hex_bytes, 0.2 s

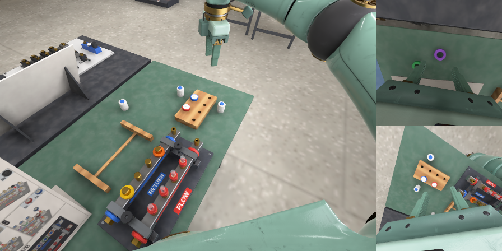R 77 311 526, 0 100 1, 21 1 -98, 53. L -696 528 77, 1 100 -1, 61 0 79, 63. Base. Camera 631, 0 79 61, 100 0 0

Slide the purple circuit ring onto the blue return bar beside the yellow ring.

8008008008008008008508018009A08018056DE6C7800800800
